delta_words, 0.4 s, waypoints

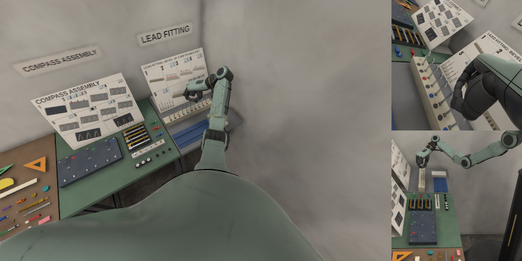R -30 621 641, -23 97 4, -92 -23 30, 0, tips 22 50 128, 26 63 129, 8 54 76, -13 51 67. Base. Head 14 56. Camera 1532, 0 83 56, 100 0 0

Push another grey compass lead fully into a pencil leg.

R right 1 down 13 away 2 tipaway 0 open 1t503521486i504480486m500500500r500500500 B500500500 E499500
